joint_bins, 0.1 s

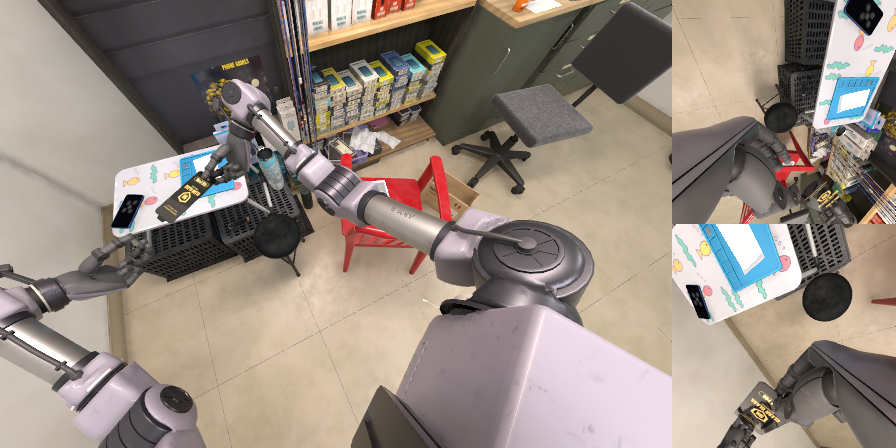R joints 56 10 56 61 -105 107, 677 -162 860, 7 100 -1, 0 -1 -100, 0, tips 15 40 124, 21 52 126, 5 51 125, -12 43 56, -28 40 50. L joints 56 0 57 55 -103 110, 674 61 861, 1 -100 0, 0 0 100, 30, tips 15 -25 124, 22 -69 125, 5 -69 125, -11 -40 66, -27 -38 60. Torso joints 261. Base. Head -56 65. Camera 193 -50 1351, 23 -35 -91, -83 -56 0

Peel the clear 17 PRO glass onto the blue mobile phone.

129 128 127 128 128 127 0 128 128 128 128 128 128 128 128 128 128 128 128 128 128 128 129 128 126 128 128 127 80 128 128 128 128 128 128 128 128 128 128 128 128 128 128 128 128 149 142 125 128 128
